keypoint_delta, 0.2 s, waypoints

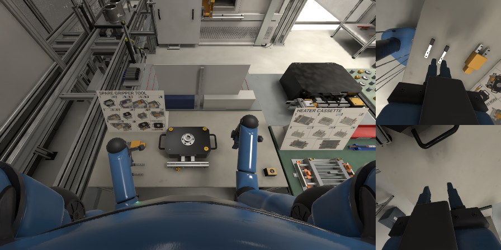R 278 768 352, 0 100 0, 25 0 97, 44. L -317 783 240, -8 100 -2, -25 0 97, 12. Base. Head 0 58. Camera 906, 0 85 53, 100 0 0

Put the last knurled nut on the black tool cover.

R500500500 L561501489505499541471499479 B500500500 E500500
